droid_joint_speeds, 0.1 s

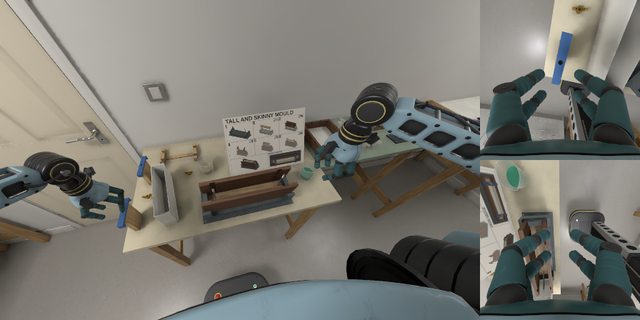R joints 119 92 -112 130 94 -95 -141, 349 -345 1177, 0 0 -100, -100 0 0, 28, tips 19 -22 131, 19 22 131, -19 22 131, -19 -22 131. L joints 105 69 -124 104 -89 70 -44, 444 354 1054, -1 0 -100, 22 -97 0, 41, tips 19 28 131, 19 -30 132, -19 -30 132, -19 30 132. Torso joints 878. Base. Head -13 50. Camera 128 -18 1573, 62 -15 -77, -23 -97 0

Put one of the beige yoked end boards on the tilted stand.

[0.00, 0.01, 0.00, 0.01, 0.00, 0.00, 0.00, 0.75, 0.000, 0.000, 0.000, 0.000, 0.000, 0.000, 0.000, 0.000, 0.000, 0.000, 0.000, 0.000, -0.04, -0.01, 0.03, -0.03, 0.00, 0.00, -0.13, 0.74, 0.000, -0.043, 0.000, 0.000, 0.064, -0.010, 0.000, 0.064, -0.010, 0.000, -0.064, -0.010, 0.000, 0.000, 0.000, 0.00, 0.00, 0.00]
